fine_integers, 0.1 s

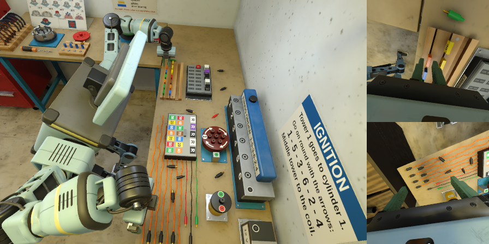R 440 -373 268, 0 0 -100, 0 100 0, 110. L 301 553 56, 0 0 -100, 99 15 0, 22. Base. Camera 543 -495 912, -5 58 -81, 98 17 6
44043,-37259,26826,-2,-31412,-5,11000,30144,55331,5589,20506,23786,-3,2156,0,0,0

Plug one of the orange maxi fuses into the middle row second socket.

44042,-37255,26827,-1,-31412,-3,11000,30143,55331,4189,20505,23783,17,2156,3,5,0
